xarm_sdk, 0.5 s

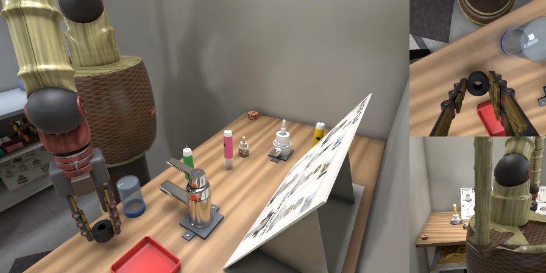R 221 -491 60, 0 0 -100, 81 58 0, 41. Base. Camera 515 -840 477, -13 87 -48, 99 11 -6
arm.set_servo_cartesian([220.9, -491.5, 60.1, 179.9, -0.1, 125.6])
arm.set_gripper_position(264)
base.move(0.0, 0.0, 0.0)

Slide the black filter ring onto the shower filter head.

arm.set_servo_cartesian([242.3, -474.5, 173.9, 179.9, -0.4, 125.6])
arm.set_gripper_position(230)
base.move(0.0, 0.1, 0.0)
